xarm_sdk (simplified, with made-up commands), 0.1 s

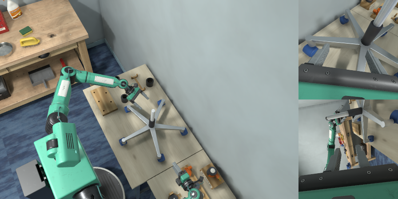R 568 -246 281, 1 97 -26, -1 -26 -97, 36. L 656 271 169, 41 -76 -51, -88 -48 1, 88. Base. Camera 182 -493 1781, 28 41 -87, 86 -51 4
right.set_servo_cartesian([568.5, -245.7, 281.2, -105.0, 0.3, -0.7])
right.set_gripper_position(276)
left.set_servo_cartesian([655.7, 271.1, 168.8, 178.9, -59.3, -60.5])
left.set_gripper_position(676)
base.move(0.0, 0.0, 0.0)

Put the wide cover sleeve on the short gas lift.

right.set_servo_cartesian([568.3, -245.9, 281.1, -105.0, 0.3, -0.7])
left.set_servo_cartesian([682.1, 319.7, 158.8, 179.2, -58.6, -51.7])
base.move(0.0, 0.1, 0.0)
